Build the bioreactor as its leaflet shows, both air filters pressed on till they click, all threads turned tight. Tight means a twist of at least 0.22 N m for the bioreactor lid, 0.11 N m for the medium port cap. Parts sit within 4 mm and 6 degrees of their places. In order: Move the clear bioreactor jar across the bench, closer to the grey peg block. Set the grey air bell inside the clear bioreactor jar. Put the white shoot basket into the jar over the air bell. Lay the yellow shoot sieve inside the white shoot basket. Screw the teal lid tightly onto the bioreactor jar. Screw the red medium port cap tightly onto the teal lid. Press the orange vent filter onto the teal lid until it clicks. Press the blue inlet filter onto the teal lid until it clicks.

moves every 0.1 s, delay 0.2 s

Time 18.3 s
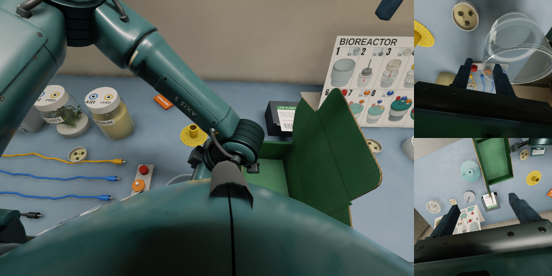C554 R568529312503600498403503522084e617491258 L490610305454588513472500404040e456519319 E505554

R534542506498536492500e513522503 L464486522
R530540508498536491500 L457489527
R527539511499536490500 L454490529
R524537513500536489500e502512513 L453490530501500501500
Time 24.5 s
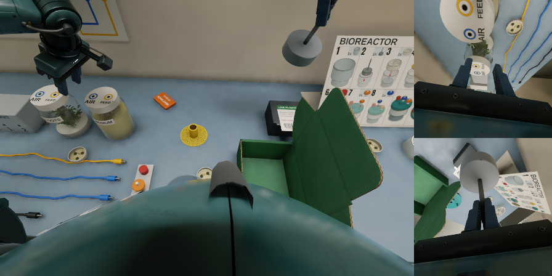C554 R557549362533594509548475584009e586503299 L408585356454588514472500404040e386520292 E505554

R454524474494500499500
R456526472493500499500
R456526472493500499500
R455525473493500499500
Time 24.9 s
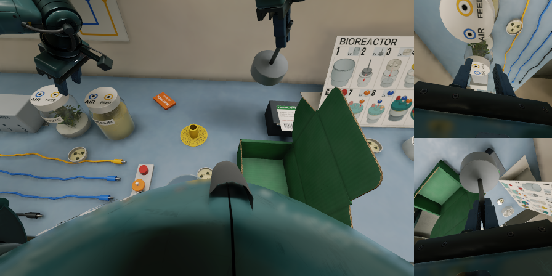C554 R537558352535594501547481586009e576505304 L407585356454588514472500404040e386520292 E505554

R454525472493499499500
R455525472493500499500
R456525473494500500500
R456525473494500500500
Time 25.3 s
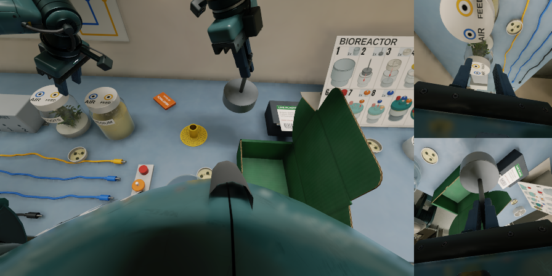C554 R518568340537592492547489588009e563510307 L408585356454588514472500404040e386520292 E505554

R455526472494500499500
R456525473493500499500
R461522476494499500500
R469517481496499500500
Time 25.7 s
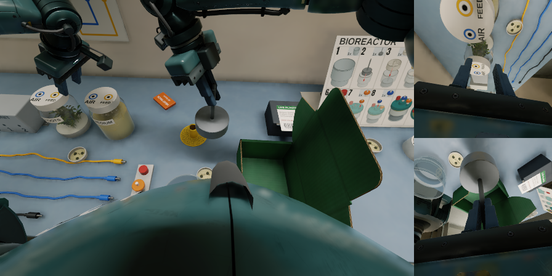C554 R500579328538591484547496588009e548517309 L408585356454588514472500404040e386520292 E505554

R483509489498500500500
R494503496
hold
hold
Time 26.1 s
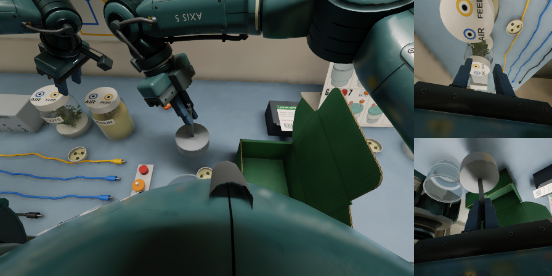C554 R492583323539590480546500589009e540521309 L408585356454588514472500404040e386520292 E505554

R499500488e502493499
R498500474e506491499
R497500461
R496499454
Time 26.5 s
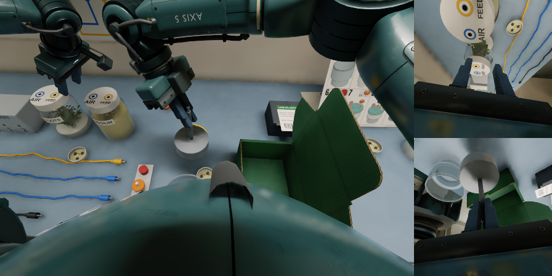C554 R491584318539590480546500589009e541519308 L408585356454588514472500404040e386520292 E505554

R495500450
R495501450
R496505455
R497512463
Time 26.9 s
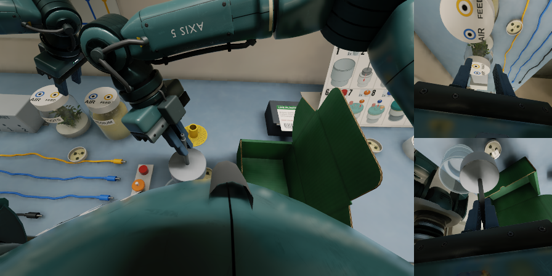C554 R490584298539590481546499589009e542517308 L407585356454588514472500404040e386520292 E505554

R498523478
R499533491
R500537499
R500536501
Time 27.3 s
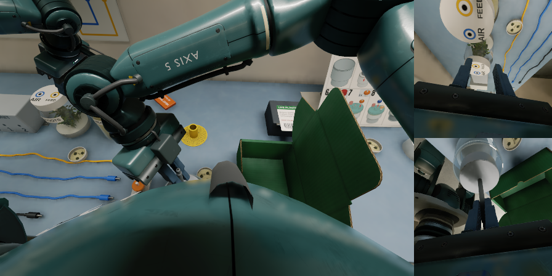C554 R489592288539590480546500589009e539521308 L408585356454588514472500404040e386520292 E505554

R500527500
R500520500500500500500
R500516501
R500518501
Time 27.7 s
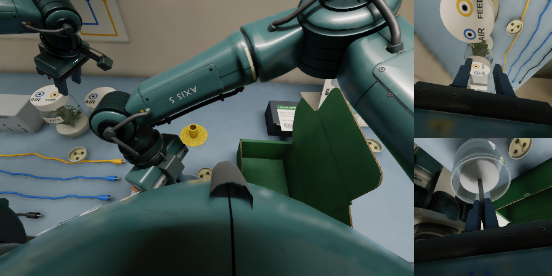C554 R489604288539590480546500589009e537528309 L408585356454588514472500404040e386520292 E505554

R501521500
R500523500e497517500
R500519500e500519501 Le500499500
R500513500e502516501
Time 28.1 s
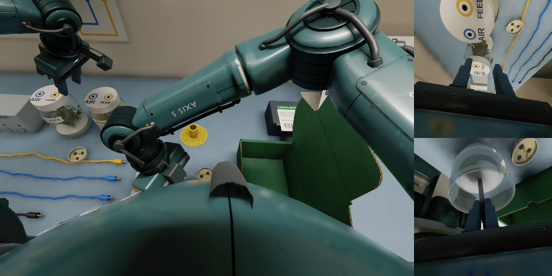C554 R489612288539590480546500589009e536532309 L408585356454588514472500404040e386520292 E505554

R500506500e500510500
Re500504500
hold
hold
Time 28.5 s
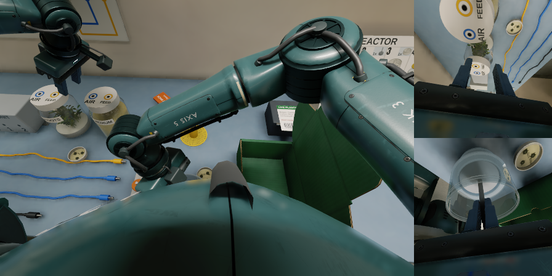C554 R489616288539590480546500589009e537538309 L407585356454588514472500404040e386520292 E505554

E498500
E482500
E454499
E426498
E414497
